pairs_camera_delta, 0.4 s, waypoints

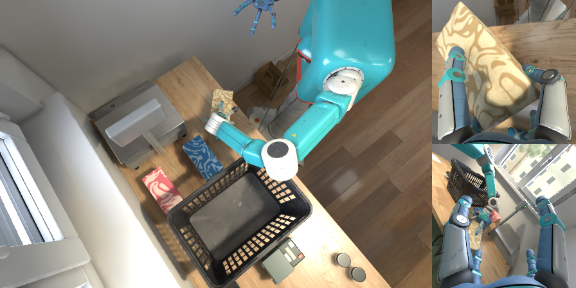R 139 -453 888, -38 90 -20, -92 -37 11, 126, tips 0 -73 123, 72 0 123, 0 72 123, -72 0 123. L 18 -104 1103, 7 -16 99, 99 12 -5, 83, tips 0 47 123, 82 0 119, 0 -49 123, -82 0 119. Camera 1084, 0 -29 -96

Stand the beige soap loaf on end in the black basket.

R: position x=+2 y=+0 z=-1 rotation rx=+0.0 ry=-0.1 rz=+0.0 | L: position x=-2 y=-6 z=-75 rotation rx=-0.3 ry=-0.4 rz=-0.9 grip=-14 thumb thumb_x=+0 thumb_y=-39 thumb_z=-14 index index_x=-7 index_y=+0 index_z=+3 middle middle_x=+0 middle_y=+54 middle_z=-24 ring ring_x=+7 ring_y=+0 ring_z=+3
